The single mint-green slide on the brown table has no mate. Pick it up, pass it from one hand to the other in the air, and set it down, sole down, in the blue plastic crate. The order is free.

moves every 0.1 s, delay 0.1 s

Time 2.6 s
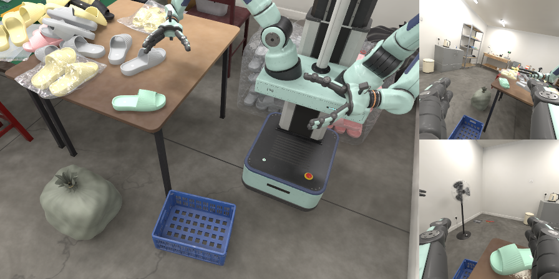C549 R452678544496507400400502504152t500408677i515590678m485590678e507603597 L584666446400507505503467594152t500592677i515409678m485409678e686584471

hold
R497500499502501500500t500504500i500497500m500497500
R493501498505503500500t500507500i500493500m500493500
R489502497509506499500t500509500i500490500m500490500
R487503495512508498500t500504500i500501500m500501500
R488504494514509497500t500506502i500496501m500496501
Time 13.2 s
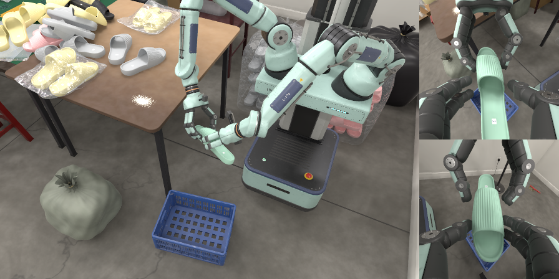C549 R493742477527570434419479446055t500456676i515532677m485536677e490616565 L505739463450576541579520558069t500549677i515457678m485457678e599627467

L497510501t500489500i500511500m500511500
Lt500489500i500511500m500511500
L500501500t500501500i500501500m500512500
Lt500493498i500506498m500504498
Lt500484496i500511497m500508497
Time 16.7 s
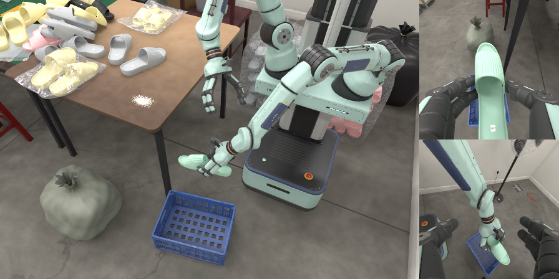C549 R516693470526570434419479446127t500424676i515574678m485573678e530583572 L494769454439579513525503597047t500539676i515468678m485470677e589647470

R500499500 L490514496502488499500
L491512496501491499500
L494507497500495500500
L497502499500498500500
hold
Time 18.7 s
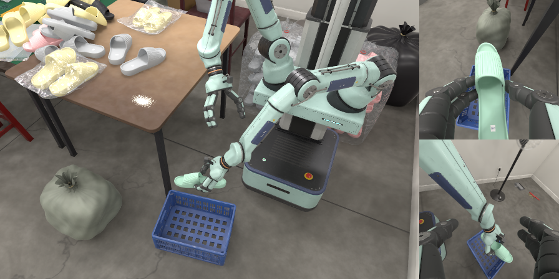C549 R517713469527570434419479446127t500424676i515574678m485573678e528601571 L489797451440580503505500600047t500539676i515468678m485470677e584674476

R500521500e500520500 L500520500e500520500
R500520500e500520500 L500519500e500519500
R500520500e500521500 L500520500e500520500
R500519500e501521501 L500520500e500520500
R500521500e500521500 L500521500e500521500
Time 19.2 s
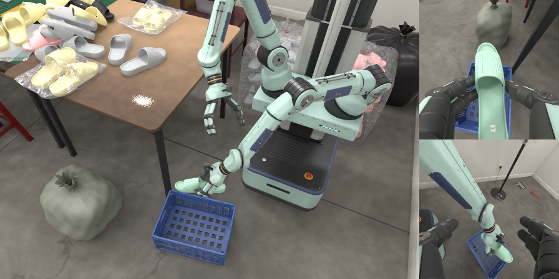C549 R517724469527570434419479446127t500424676i515574678m485573678e528612571 L489808451440580503505500600047t500539676i515468678m485470677e584685476

R500521500e500521500 L500520500e500520500
R501520500e501521500 L500520500e500520500
R500521500e500521500 L500521500e500521500
R500521500e500521500 L500521500e500520500
R500521500e500521500 L501520500e500520500
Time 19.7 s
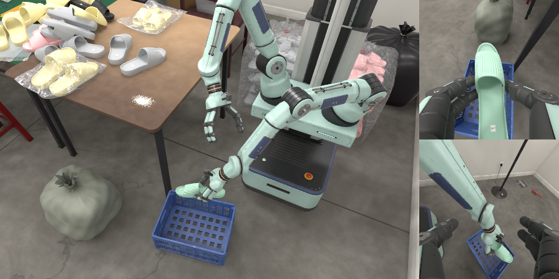C549 R517735469527570434419479446127t500424676i515574678m485573678e529623571 L489819451440580503505500600047t500539676i515468678m485470677e584697476

R500520500e501521500 L501519500e500519500
R500521500e500521500 L500521500e500521500
R500521500e500521500 L500521500e500522500
R501520500e501521501 L500520500e500520500
R501521500e500521500 L500520500e500521499
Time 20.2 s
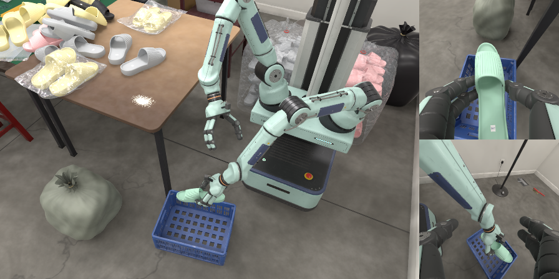C549 R517746469527570434419479446127t500424676i515574678m485573678e528635571 L489830451440580503505500600047t500539676i515468678m485470677e584708476

R500521500e500521500 L500521500e500521500
R500521500e500521500 L500522500e500521500
R500520500e501521500 L500520500e500520500
R500521500e501521500 L500520500e500520500
R500522500e499522500 L500521500e500522500
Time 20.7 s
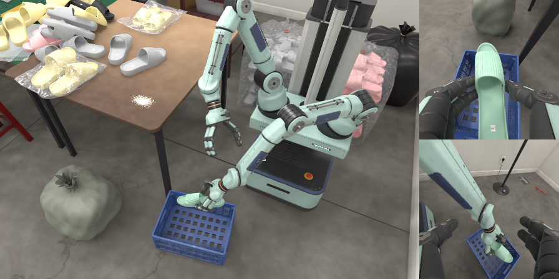C549 R517758469527570434419479446127t500424676i515574678m485573678e529646571 L489842451440580503505500600047t500539676i515468678m485470677e584719476

R500522500e499522500 L500522500e500522500
R500521500e500521500 L500521500e500521500
R500520500e500521500 L500520500e500520499
R500520500e500521500 L500520500e500520499
R500521500e501521500 L500520500e500520500
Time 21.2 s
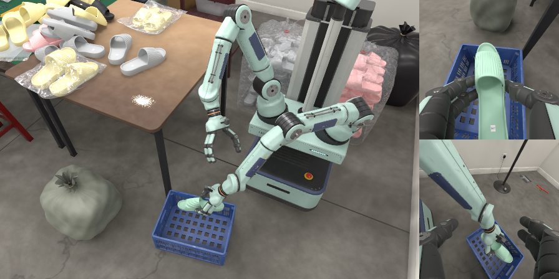C549 R517769469527570434419479446127t500424676i515574678m485573678e528657571 L489853451440580503505500600047t500539676i515468678m485470677e584731476

R500522500e500522500 L500521500e500521500
R501521500e500522500 L500521500e500521500
R500521500e500521500 L500521500e500521500
R500519500e502520501 L500519500e500519500
R500516500e504519502 L500516500e500517501
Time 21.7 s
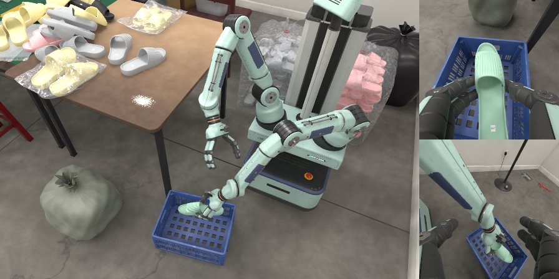C549 R517780469527570434419479446127t500424676i515574678m485573678e529669571 L489864451440580503505500600047t500539676i515468678m485470677e584742476

R500512500e505516502 L500512500e500513502
R500508500e502511501 L500508500e500509501
R501505500e500505500 L500505500e500505500
Le500502500
hold
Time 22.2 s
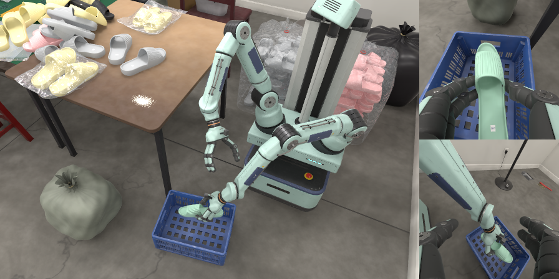C549 R517785469527570434419479446127t500424676i515574678m485573678e530676572 L488869451440580503505500600047t500539676i515468678m485470677e584748476

hold
L500509500
L499519500
L499531500
L498537500
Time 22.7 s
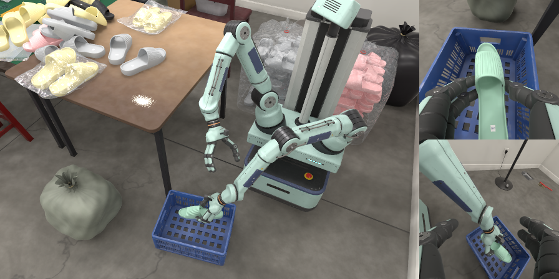C549 R517785469527570434419479446127t500424676i515574678m485573678e530676572 L488875451440580503505500600047t500539676i515468678m485470677e583752476

L499544500500500499500
L498546500
L499544500
L500540499499499500500
L499534499
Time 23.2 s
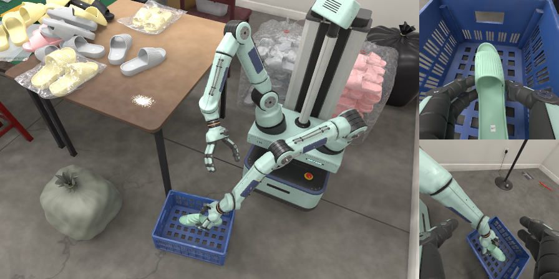C549 R517785469527570434419479446127t500424676i515574678m485573678e530676572 L488898451441581503505500600047t500539676i515468678m485470677e582774476

L499531500
L500526500
L500521500
L499515499
L500512500
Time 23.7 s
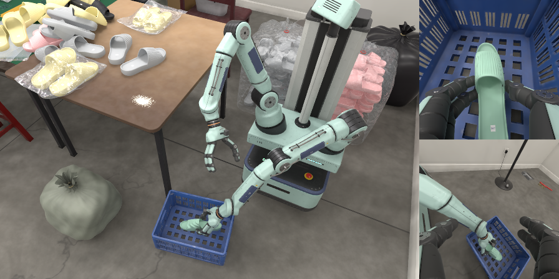C549 R517785469527570434419479446127t500424676i515574678m485573678e530676572 L488912451441581503505500600047t500539676i515468678m485470677e585792479

L500507500
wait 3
L501503501t500488497i500510497m500509498
L501502501t500499500i500501500m500501500
Lt500501500i500499500m500499500
hold
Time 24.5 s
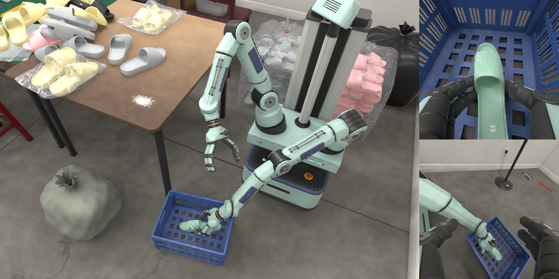C549 R517785469527570434419479446127t500424676i515574678m485573678e530676572 L487913451441581503504500600050t500540676i515466678m485469678e586796479

Lt500500499
Lt500500499i500501500m500500499
Lt500503500i500498499m500497499
Lt500507501i500491500m500489500
Lt500511501i500486499m500484500
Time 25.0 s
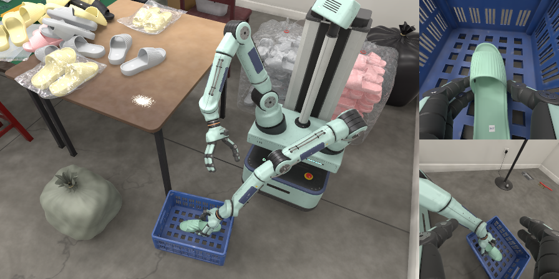C549 R517785469527570434419479446127t500424676i515574678m485573678e530676572 L487914451441581503504500600059t500544676i515462678m485464677e586796479

Lt500515500i500483499m500484500
Lt500512500i500485499m500487500
Lt500509500i500490500m500489500
Lt500508500i500493500m500490500
Lt500509500i500493501m500490500
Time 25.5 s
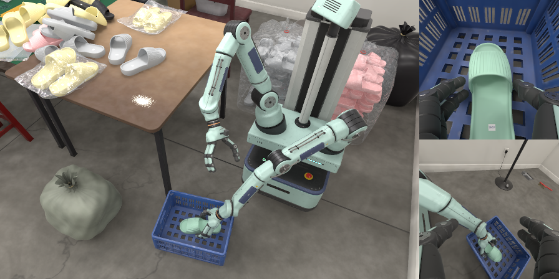C549 R517785469527570434419479446127t500424676i515574678m485573678e530676572 L487914451441581502504500600097t500562677i515441678m485443678e586796479

Lt500509500i500492500m500490500
L500498500t500505500i500494500
L501491499t500501500m500497500e496487499
L501481499t500499500m500499500e494474497
L501470499t500499500e493461493
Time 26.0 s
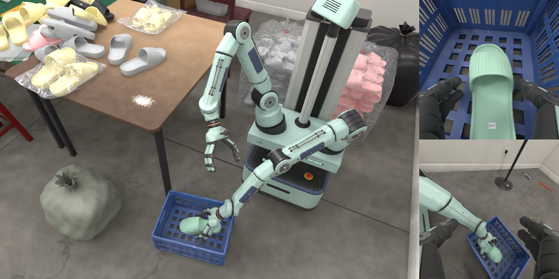C549 R517785469527570434419479446127t500424676i515574678m485573678e530676572 L488912451441581502504500600115t500570677i515433678m485432678e585794479

L503463500e494452492
L505456501
L508450501
L511449500
L514449499
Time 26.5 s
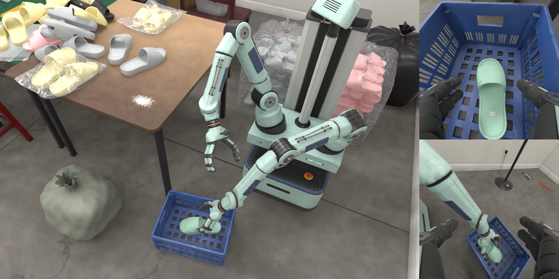C549 R517785469527570434419479446127t500424676i515574678m485573678e530676572 L490889451441580502504501600114t500570677i515433678m485432678e583768474

L516450499e510445494
L518451499e511447498
L519456500e512453499
R500500500 L518462500e513459500
L515471500
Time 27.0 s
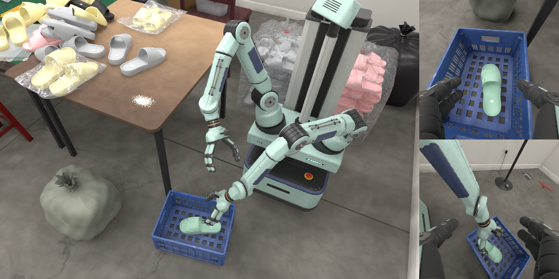C549 R517785469527570434419479446127t500424676i515574678m485573678e530676572 L499864451441581502504501600114t500570677i515433678m485432678e589740470

L512478499
L507488499
L503496500
hold
hold
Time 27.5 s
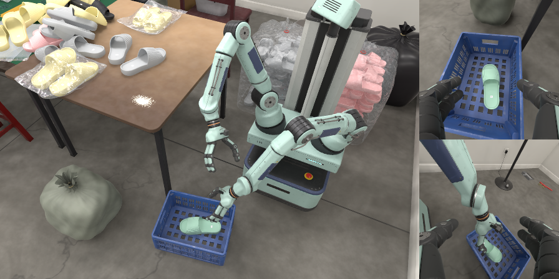C549 R517785469527570434419479446127t500424676i515574678m485573678e530676572 L503856451441581502504500600114t500570677i515433678m485432678e593729470

hold
hold
hold
hold
hold
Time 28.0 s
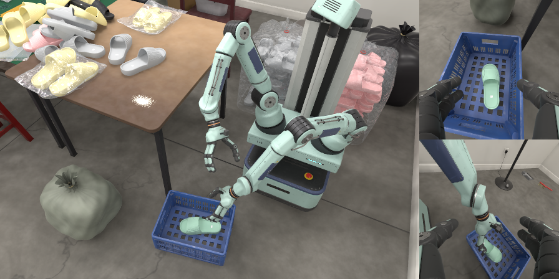C549 R517785469527570434419479446127t500424676i515574678m485573678e530676572 L503856451441581502505500600114t500570677i515433678m485432678e593729470

hold
hold
hold
hold
hold
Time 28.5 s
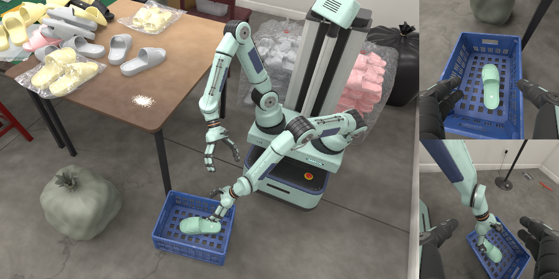C549 R517785469527570434419479446127t500424676i515574678m485573678e530676572 L503856451441581502505500600114t500570677i515433678m485432678e593729470

done
